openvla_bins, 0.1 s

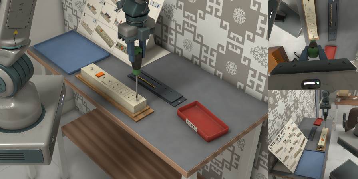R 8 -108 1338, 1 80 60, 78 -38 49, 31. Base. Camera 951, -1 -80 -60

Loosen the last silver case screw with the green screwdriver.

129 128 128 129 163 154 50 128 128 128
